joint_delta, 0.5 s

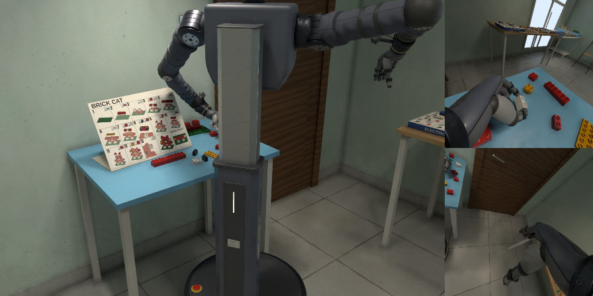R joints 66 128 -79 131 111 -40 -26, 291 -451 373, 0 0 -100, 94 34 0, 96, tips 15 -12 123, 21 106 124, 4 106 125, -13 107 122, -28 104 102. L joints 41 41 -79 50 140 -68 -64, 412 228 49, -60 -43 -67, -58 81 0, 16, tips 15 -24 124, 15 -66 125, 6 -45 63, -10 -42 56, -22 -42 51. Torso joints 831. Base. Camera -1300 -342 722, 87 30 -39, 32 -95 -1

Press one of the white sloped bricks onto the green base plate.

R500501500500500500500500t500500500 L490462508430499479469485t501488497i501511497m500500500r500500501l501501501
